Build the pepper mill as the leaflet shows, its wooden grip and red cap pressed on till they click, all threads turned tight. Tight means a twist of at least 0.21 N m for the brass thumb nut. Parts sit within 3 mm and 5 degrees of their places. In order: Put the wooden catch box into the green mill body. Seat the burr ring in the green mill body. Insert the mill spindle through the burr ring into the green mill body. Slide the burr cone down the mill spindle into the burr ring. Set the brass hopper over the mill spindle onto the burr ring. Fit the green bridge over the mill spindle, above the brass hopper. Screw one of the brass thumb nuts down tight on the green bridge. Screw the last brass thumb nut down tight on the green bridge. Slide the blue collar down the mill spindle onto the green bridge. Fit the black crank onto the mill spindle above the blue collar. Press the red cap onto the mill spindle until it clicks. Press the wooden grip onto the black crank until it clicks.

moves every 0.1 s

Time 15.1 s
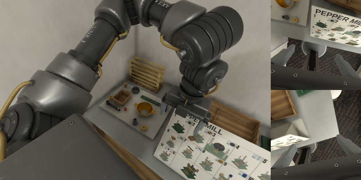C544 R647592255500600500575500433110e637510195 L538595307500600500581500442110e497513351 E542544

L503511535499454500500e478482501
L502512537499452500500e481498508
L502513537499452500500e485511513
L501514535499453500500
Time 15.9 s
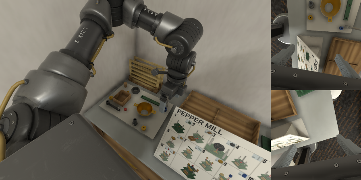C544 R647592255500600500575500433110e637510196 L538608339502600498562500579110e483516359 E542544

L494517532500452499500e487518511
L494517532500453499500e487517510
L493517532500453499500
L492516530500453499500
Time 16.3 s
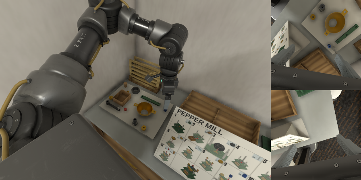C544 R647592255500600500575500433110e637510195 L535615353504600500495500600110e476524363 E542544

L490517530501452500500
L489517529501452500500
L489516529501452499500
L487516529501452499500e490514505
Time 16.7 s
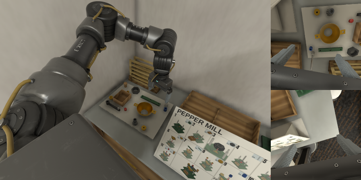C544 R647592255500600500575500433110e637510195 L531621365503600503436500577110e471532367 E542544

L485517528501452499500e491513504
L485516526501453499500
L483516526501453500500
L482516526501453500500e495507502
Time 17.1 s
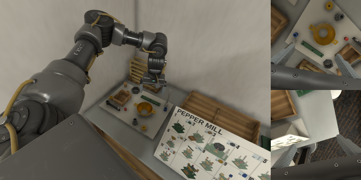C544 R647592255500600500575500433110e637510195 L523630378500600506400500506110e467539369 E542544

L481517525501453500500e494506502
L480516524502452500500e494510502
L478517523501452501500
L477516523501453501500
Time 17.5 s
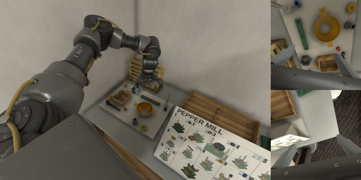C544 R647592255500600500575500433110e637510195 L514637389495600505421500439110e464543370 E542544

L475517523501452501500
L475517522501452500500
L474517520501452500500e491514501
L473517519501452501500e494508501
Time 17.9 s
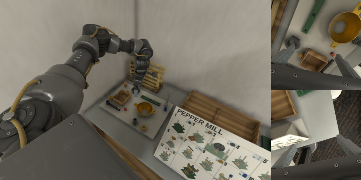C544 R647592255500600500575500433110e637510195 L503645398492600501483500402110e460550370 E542544

L472517519500453501500e494511501
L472517519500453501500e493517500
L471518518500453501500e493519501
L470518517500454501500e492519500
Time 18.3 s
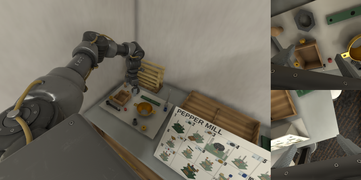C544 R647592255500600500575500433110e637510195 L490653406491599494551500414110e458557371 E542544

L472516516500457500500e492517500
L477514513500464500500
L487507508500479500500
hold
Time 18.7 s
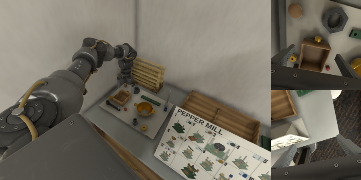C544 R647592255500600500575500433110e637510195 L482657410495599491583499444110e456563370 E542544

hold
hold
L500510499501501501500
L499519498
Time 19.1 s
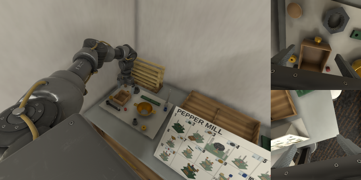C544 R647592255500600500575500433110e637510196 L482660410494599492583501444110e456564370 E542544

L499523498
L500521500
L501514500
L500506500
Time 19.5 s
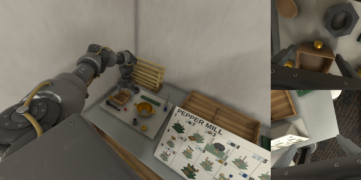C544 R647592255500600500575500433110e637510195 L482667410494599492583501444110e458569369 E542544

hold
hold
L500500500500500500460
L500500500500500500460
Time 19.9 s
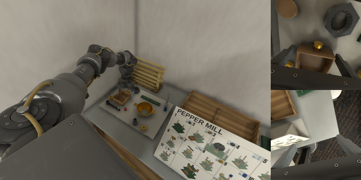C544 R647592255500600500575500433110e637510195 L482668410494599492583501444099e459570369 E542544

L500500499500500500460
L500499500500500500460
L500499500500500500490
L500500500500500500490
L500500500500500500490
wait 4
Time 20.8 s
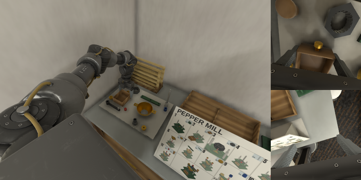C544 R647592255500600500575500433110e637510195 L482668410494599492583501444090e459570369 E542544

L500483498500504500500
L500467497500509500500
L499459495500516500500
L499459493500523500500
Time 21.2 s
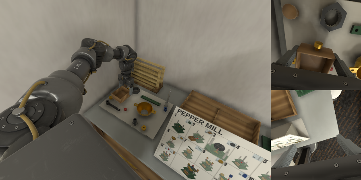C544 R647592255500600500575500433110e637510195 L482656409493600493574501433090e453562370 E542544

Re500500501 L500459493500526500500e489466501
L500460494499526501500e493463500
L500461493499526501500e492466498
L500461493499526501500
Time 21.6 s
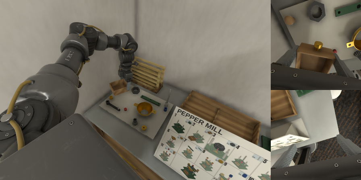C544 R647592255500600500575500433110e637510195 L482639406490599497542501409090e448547370 E542544

L500460493499526501500e493469496
L500461494500525500500e493468495
L500468495500521500500
L500478496499515501500
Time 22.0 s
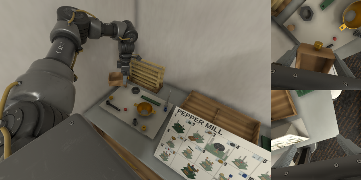C544 R647592255500600500575500433110e637510196 L482623404489599500507501400090e444535368 E542544

L501488498499508500500
L500497499500502500500
hold
L500499500
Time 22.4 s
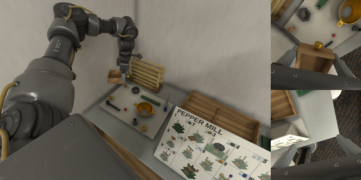C544 R647592255500600500575500433110e637510195 L482620403489599501500501400090e444533368 E542544

L500499500
hold
B500500499
B500500493
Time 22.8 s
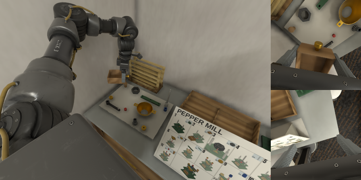C544 R647592255500600500575500433110e637510195 L482620403489599501500501400090e444533368 E542544

B500500485
B500500476
R501500498 L502499499 B500500469
B500500462
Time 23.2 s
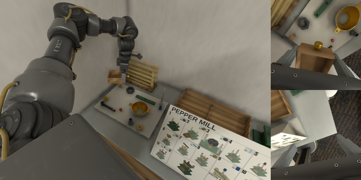C544 R647592255500600500575500433110e637510195 L482620403489599501500501400090e444533367 E542544

R501500498 L502499499 B500500455
B500500449
B500500443
R500500499 B500500437
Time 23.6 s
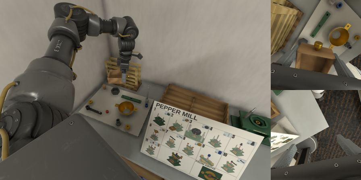C544 R647592254500600500575500433110e637510195 L482620403489599501500501400090e444533368 E542544

L501499499 B500500432
R501501498 B500500429
B500500425
L500499500 B500500423
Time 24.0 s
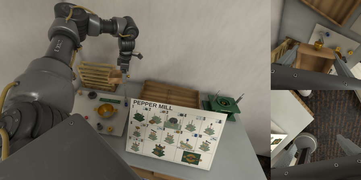C544 R647592254500600500575500433110e637510195 L483620403489599501500500400090e444533368 E542544

L500499500 B500500421
L500499499500501500500 B500500419
R500499499 B500500417
B500500417
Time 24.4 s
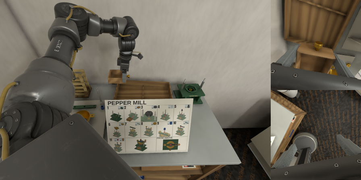C544 R647592254500600500575500433110e637510194 L483620403489599500499500400090e444533368 E542544

B500500418
B500500421
B500500423
B500500427
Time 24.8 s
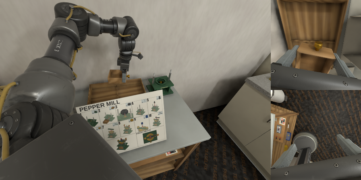C544 R647592254500600500575500433110e637510195 L483620403489599501499500400090e444533368 E542544

B500500430
L499500500 B500500434
R499500500 B500500440
B500500446
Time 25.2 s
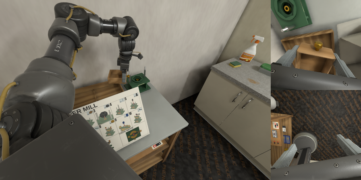C544 R647592254500600500575500433110e636510195 L483620403489599501499500400090e444533368 E542544

B500500450
R499499501 B500500457
L499499500 B500500465
B500500473
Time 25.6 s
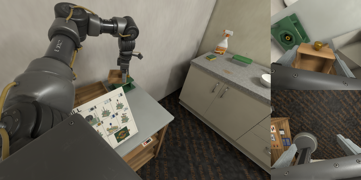C544 R647592254500600500575500433110e636510195 L482620403489599501499501400090e444533368 E542544

R499500501 L498500500500499500500 B500500480
B500500488
R499499501 L498500500 B500500495
hold
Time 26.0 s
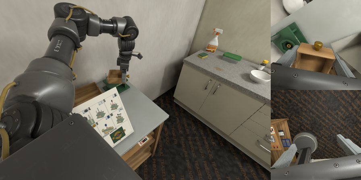C544 R647592255500600500575500433110e637510195 L482620403489599501500501400090e444533368 E542544

hold
R500500500
hold
hold
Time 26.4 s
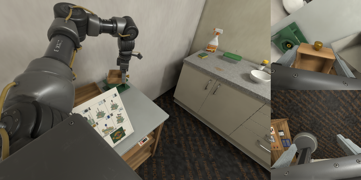C544 R647592255500600500575500433110e637510195 L482620403489599501500500400090e444533368 E542544

hold
L503512498500513500500
L506525496500527500500
L506531496500532500500
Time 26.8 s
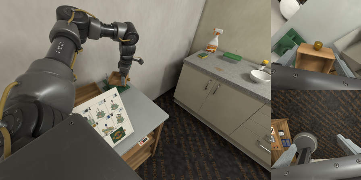C544 R647592255500600500575500433110e637510195 L484627402490599503474500403090e444535368 E542544

L507532496500533500500
L507531495500533500500
L508532495500533500500
L507536496500531500500e501525503
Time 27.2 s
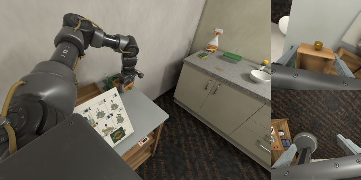C544 R647592255500600500575500433110e637510195 L487640401492599507435500424090e446542369 E542544

L505541498500527500500e500531503
L501543501500517500500
L498543503500508500500
L497537504e504529500
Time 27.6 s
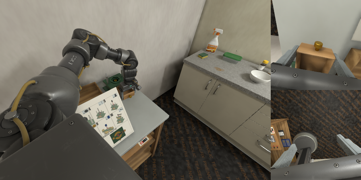C544 R647592255500600500575500433110e637510195 L487661401494599508416499445090e448555370 E542544

L497531503
L498517501
hold
L500499500
